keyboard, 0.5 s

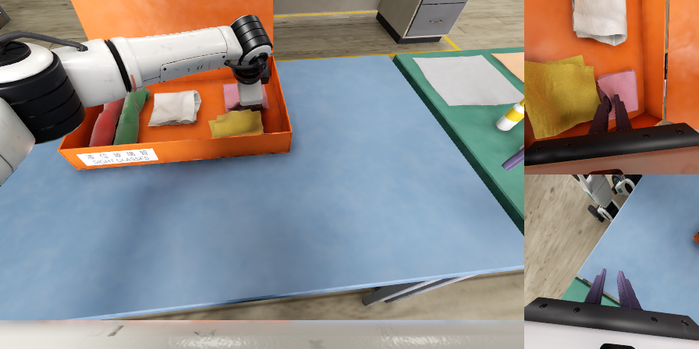R 358 262 193, 0 100 0, -55 0 83, 27. L -44 423 544, -9 85 52, -14 -53 83, 13. Base. Head 0 55. Camera 459, 0 82 57, 100 0 0

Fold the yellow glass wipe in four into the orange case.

L> d3 r25 s15
